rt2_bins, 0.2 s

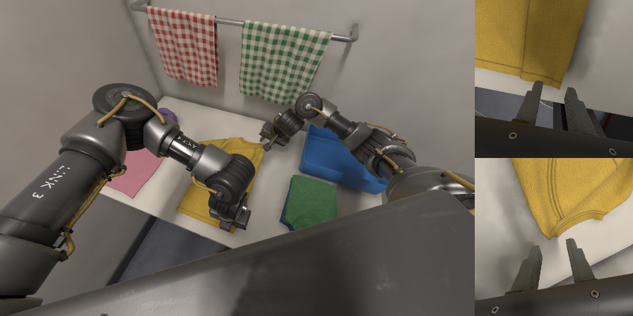R 566 -271 76, 41 10 -91, 52 78 33, 34. L 268 -37 77, 0 0 -100, -58 -82 0, 31. Base. Head -15 56. Camera 119 -19 679, 54 -14 -83, -26 -97 0

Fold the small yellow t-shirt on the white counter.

0 131 135 133 122 128 135 176 132 134 133 127 128 128 176 128 128 128 128 128
